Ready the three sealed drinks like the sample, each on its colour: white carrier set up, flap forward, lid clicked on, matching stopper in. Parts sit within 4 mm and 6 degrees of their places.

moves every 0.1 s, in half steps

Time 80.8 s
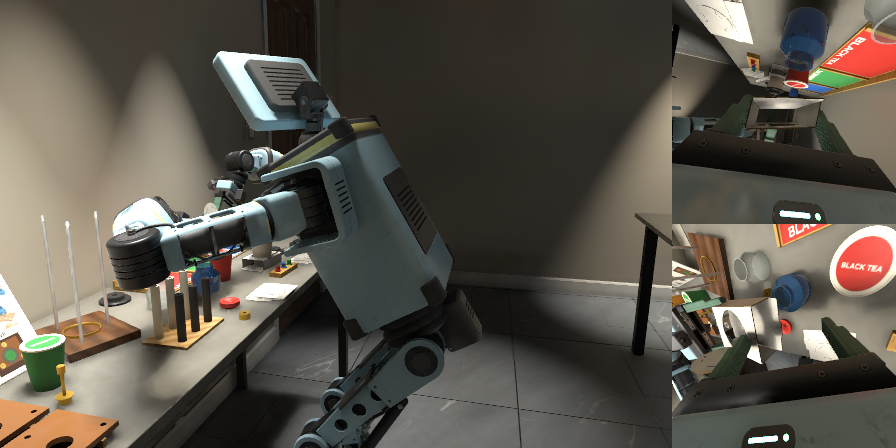C512 R414587631481584449523554581100e477557714 L404590602524551583404499528083e409567481

hold
R507482525 L492500476500498506500
R511472550504500498507e532478518 L483502447498498511500e523486456
R499500564524500492500 L476502425495498517500e535482440
R480542565544500483500 L474502415495496520500e543482437
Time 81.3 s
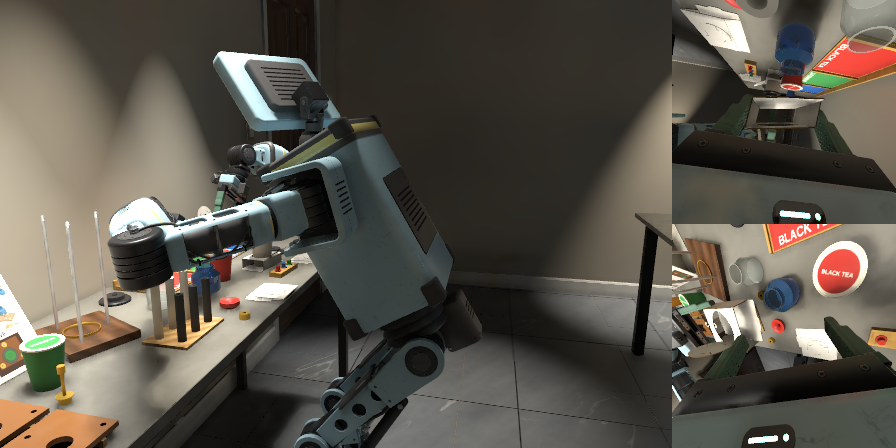C512 R416585640483588455525548584107e480553716 L401590592519554582404492527083e413565473

R466576559554500479500 L473502422497496516500e542486444
R463590550557500478500 L480502442496498513500e533488457
R468582541549500482500 L490500469
R475562534536500487500
R485532519519500493500
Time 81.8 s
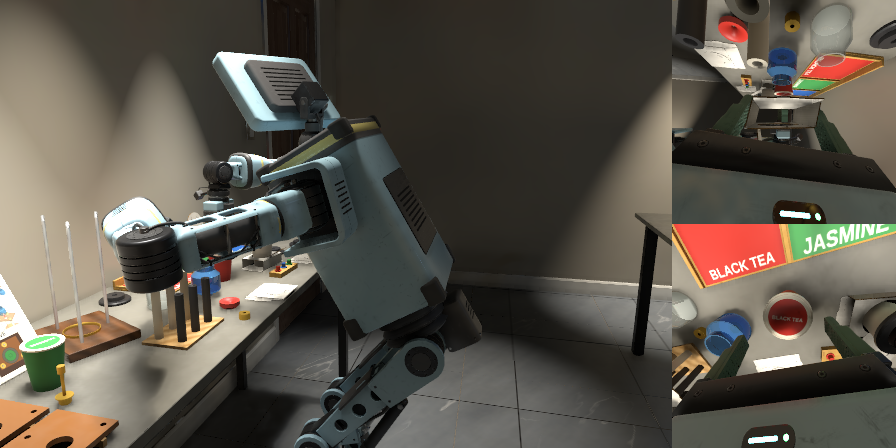C512 R407604653499600497529503596107e465553706 L397590579512557581405484526083e421562463

R495512506
hold
hold
hold
R501522499
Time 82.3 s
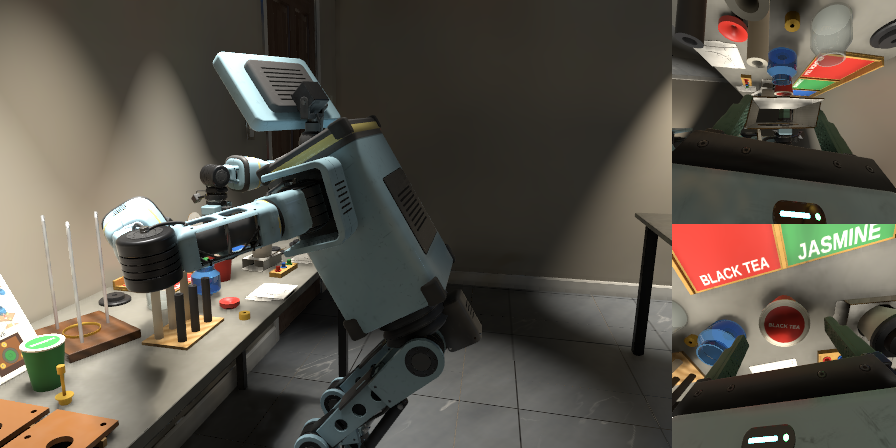C512 R406606653500600500529500596107e464553705 L397590580512557581405484526083e421562463

R504542498501500501500
R503552500
R500550500
R500550500
R500542500
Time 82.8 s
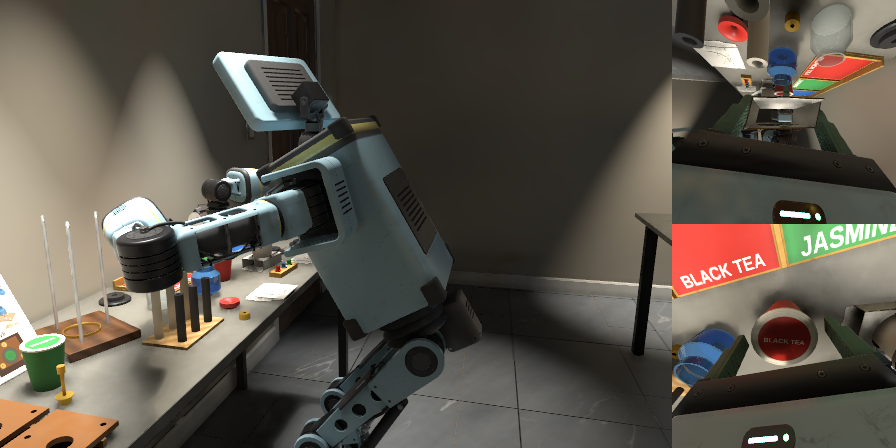C512 R407618653500600500529500596107e464559705 L397590580512557581405484526083e421562463

R500526500
hold
hold
R500498500500500500470
hold
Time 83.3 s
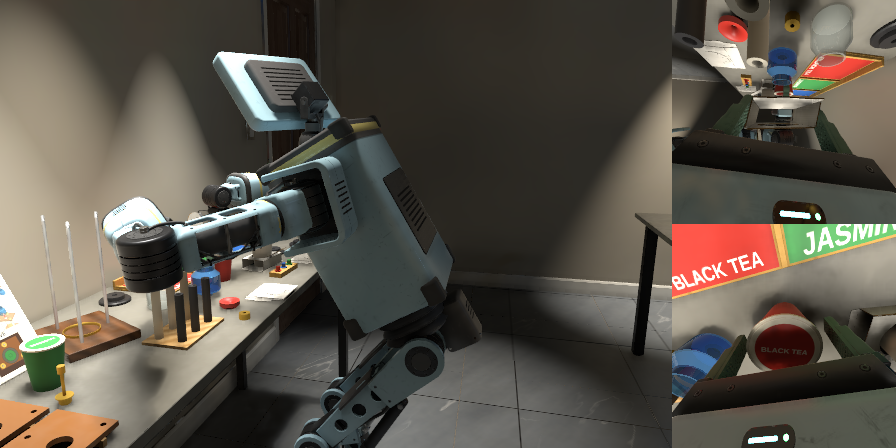C512 R407621653500600500529500596098e464561705 L397590580512557581405484526083e421562463

hold
hold
hold
hold
R500468500500504500496e500478503
R500430500500508500500e500462503
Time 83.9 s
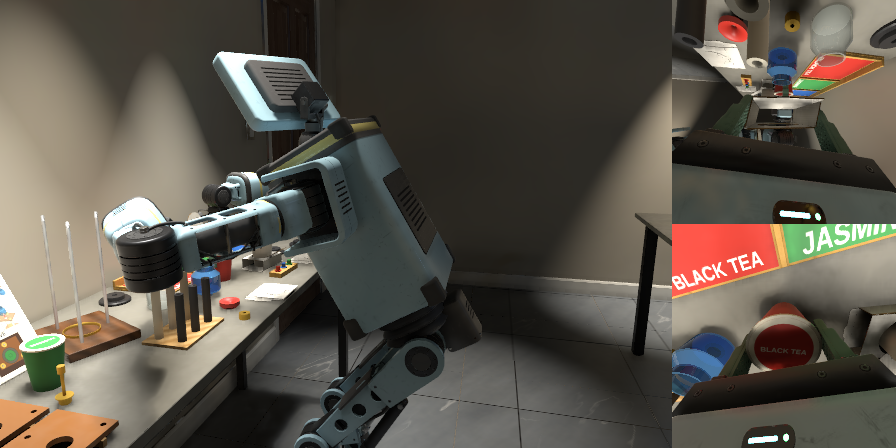C512 R407619653500600500530500595079e464559705 L397590580512557581405484526083e421562463

R500398500500516500500e500450503
R501386499500524500500e499450501
R501398499500524500500e499452499
R501422499500518500500
R499456499500510500500 L500500500
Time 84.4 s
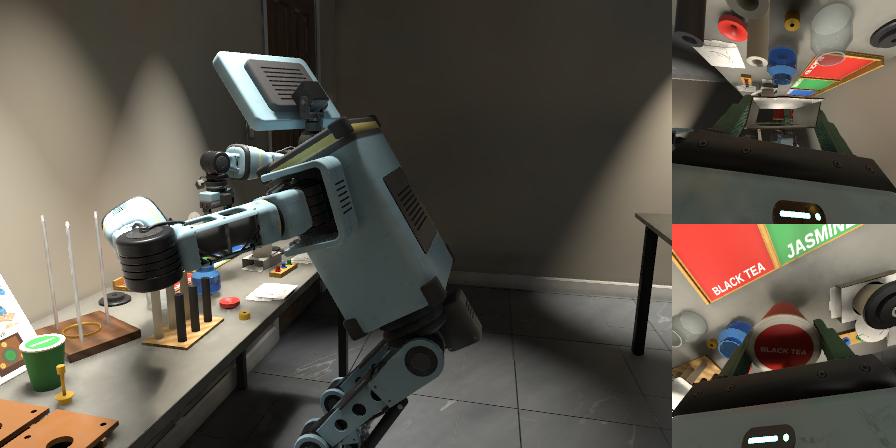C512 R407593653499600500546500589079e464547705 L397590580512557581405484525083e421562463

hold
hold
hold
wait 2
B500499501
B501495502
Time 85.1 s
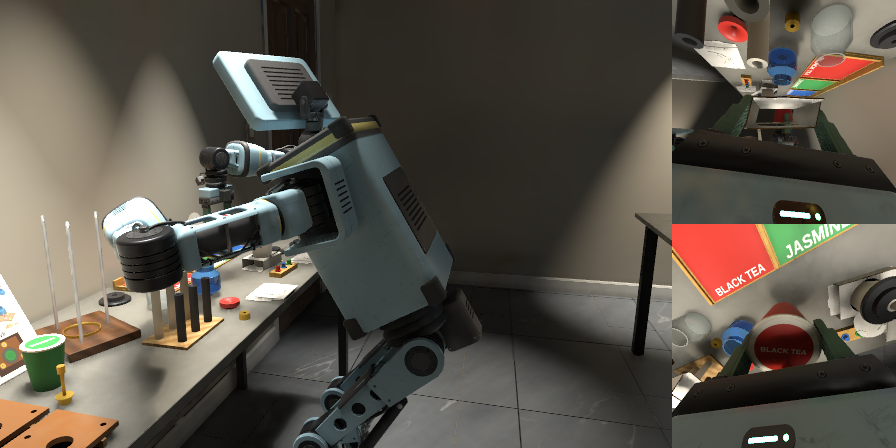C512 R407592653500600500547500588079e463546705 L397590580512557581405484525083e421562464

B503490505
B506485507
B508481510
B509476512
B510472514
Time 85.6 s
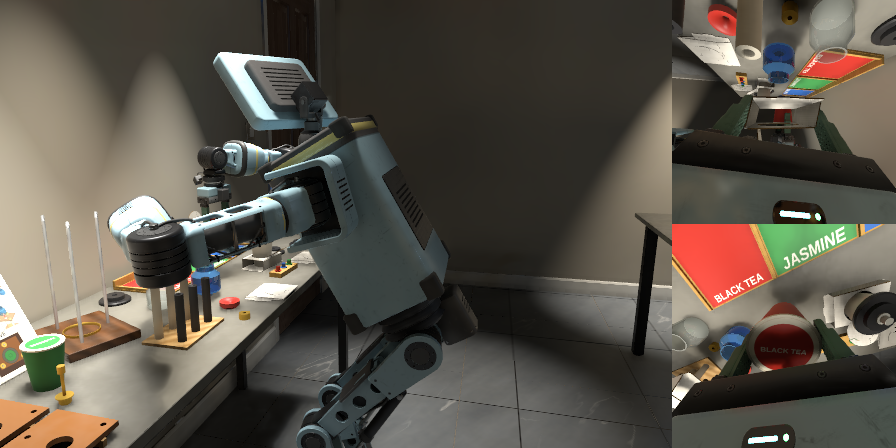C512 R404592658500600500545500590079e459546712 L396590585510557582404484523083e423562470

B511469515
R500498503 B512467516
B514465518
B514464518
B514464518
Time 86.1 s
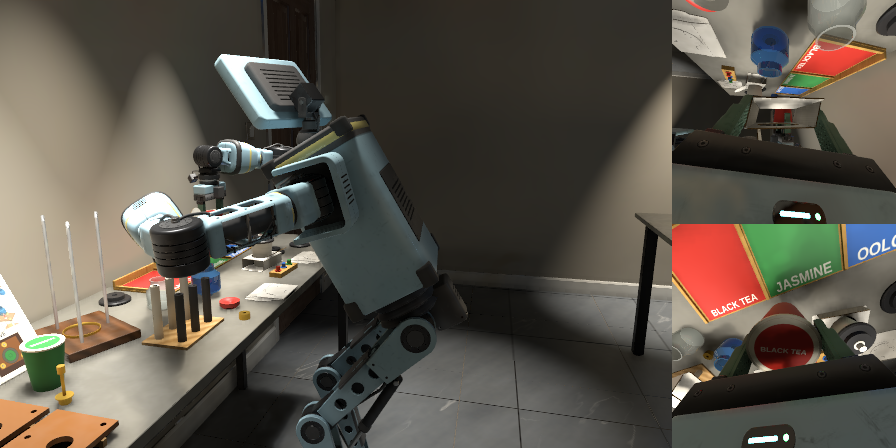C512 R397592671500600500539500592079e449546727 L394590597504557582403484517083e429562483

B514463519
B514465518
B513466517
B512468516
B511471515
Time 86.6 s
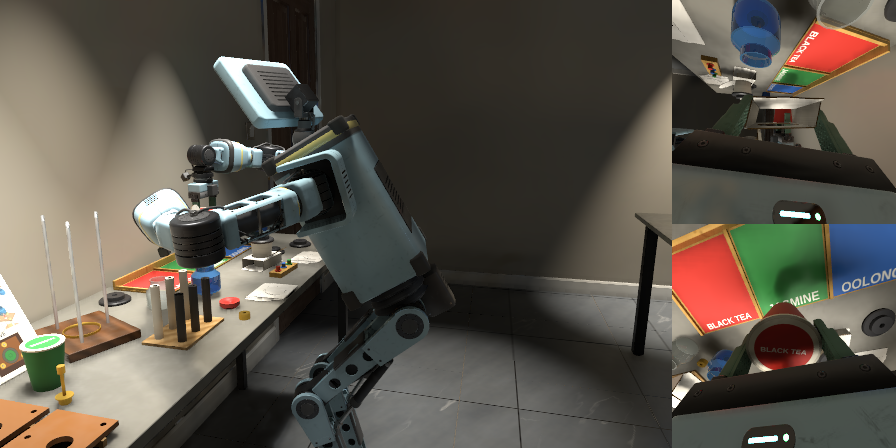C512 R389592683500600500533500594079e437546743 L391590609499557582402484510083e433562498

B510474513
B508478511
B506483509
B505488507
B503492504
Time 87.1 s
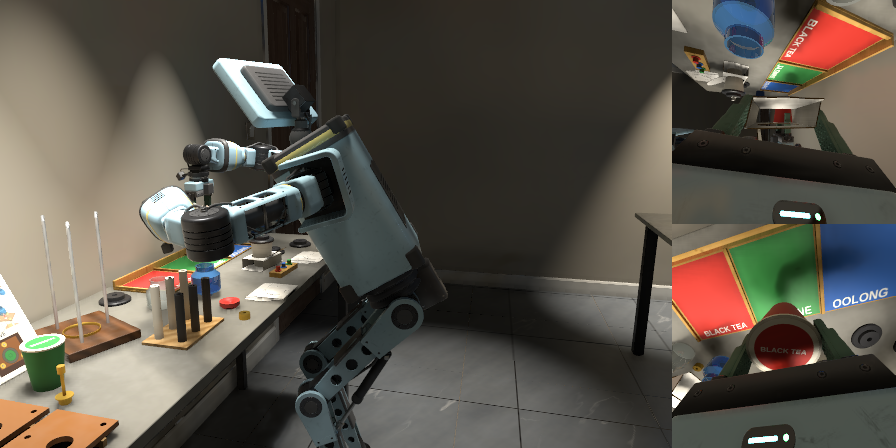C512 R384592690500600500529500596079e429546751 L389590616496557582402484506083e435562506

hold
hold
hold
hold
hold
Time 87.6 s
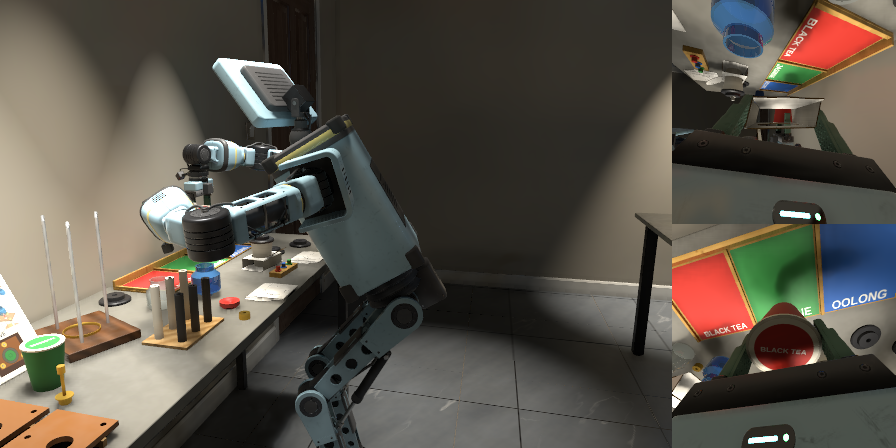C512 R384592690500600500529500596079e429546752 L389590616496557582402484506083e435562507

hold
hold
hold
Le500488497
Le497478500
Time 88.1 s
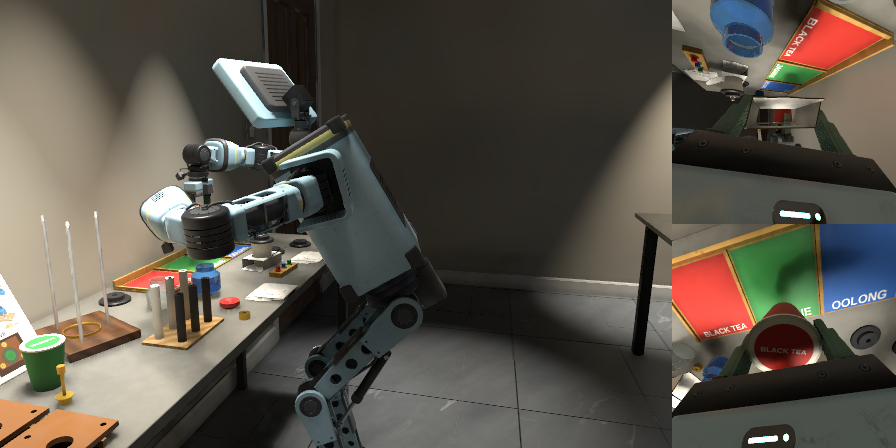C512 R384592690500600500529500596079e429546752 L389590616496557582402484506083e435561507

Le497470500
Le497464500
Le496464502
Le497464500
Le496464504
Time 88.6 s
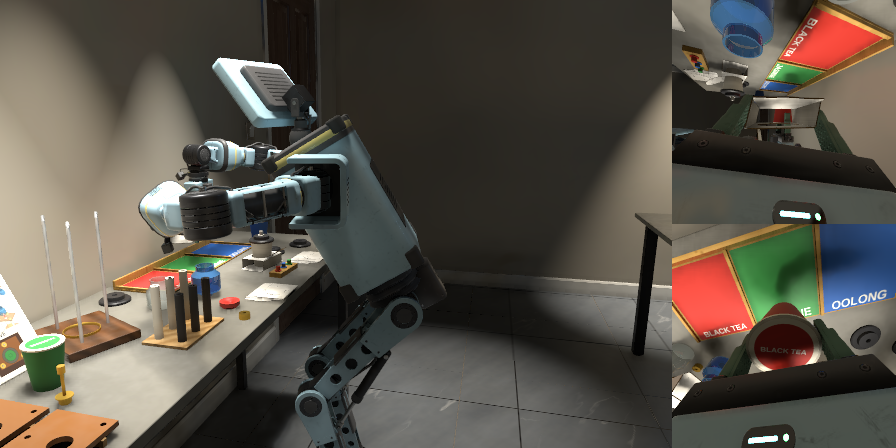C512 R384592690500600500529500596079e429546752 L389590616496557582402484506083e434552507

Le496466504
Le496464504
Re499502499 L501502501e496466504
Re500496500 Le496464507
Re499498499 Le496466507
